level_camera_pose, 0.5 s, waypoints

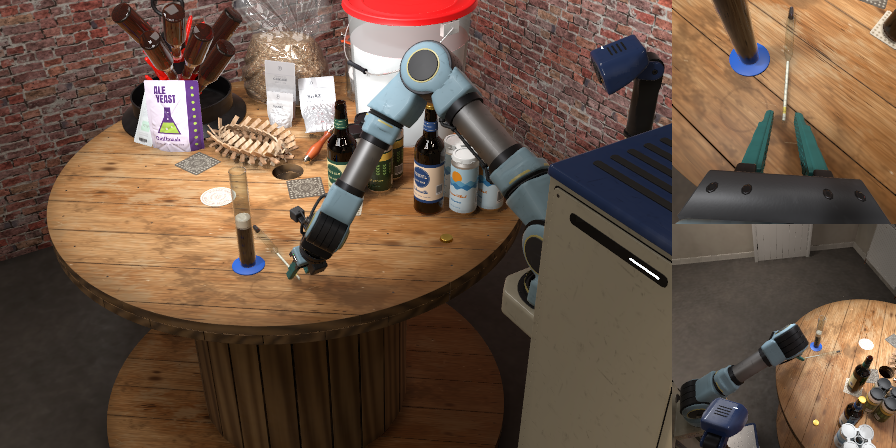R -124 1105 1460, -30 79 53, 88 0 48, 30. Camera 1136, -2 56 83, 100 4 0
R469776615470579553588500548030

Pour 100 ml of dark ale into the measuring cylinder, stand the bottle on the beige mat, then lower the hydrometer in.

R468780616470579553588501548030
